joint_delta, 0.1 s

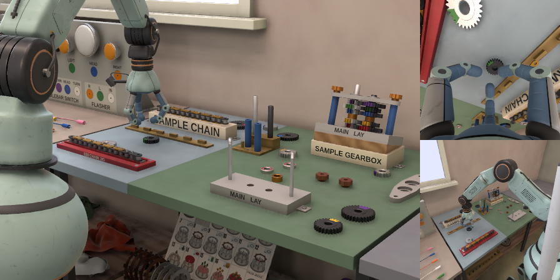R joints -23 39 88 -5 45 23, 495 221 59, 0 0 -100, 100 6 0, 32, tips 0 -24 133, 21 12 132, -21 12 132. Torso joints 258. Base. Camera -635 -969 480, 73 62 -28, 64 -77 -1

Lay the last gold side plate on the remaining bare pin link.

R498564371505557483500t500500501i500500500m500500500 B500500500
